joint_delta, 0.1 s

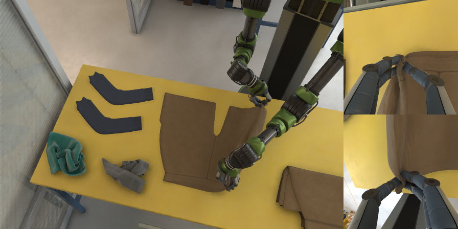R joints -13 -10 137 66 -100 121, 332 -1 916, 1 43 -90, 17 -89 -42, 0, tips 0 -5 145, 12 8 146, -12 9 146. L joints -15 47 57 19 -78 110, 770 39 882, 25 25 -93, 20 -96 -20, 0, tips 0 10 143, 12 -7 147, -12 -6 146. Torso joints 547. Base. Camera 1233 85 2328, -39 -27 -88, -53 85 -3

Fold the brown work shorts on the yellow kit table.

R513499501514500498500t500531478i500474485m500475486 L495501501489501498499t500471482i500528485m500524486 B500500500
